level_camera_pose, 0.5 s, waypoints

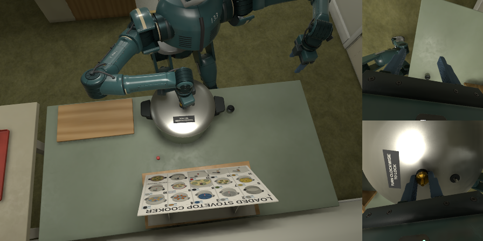R 16 971 426, 0 100 0, -40 0 92, 25. L 502 940 606, 0 100 0, 12 0 -99, 70. Base. Camera 1962, 1 94 34, 100 -1 0
R504743357500600500460500592025 L626735401500600500512500401070 B500500500

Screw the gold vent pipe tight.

R504743357500600500457500590035
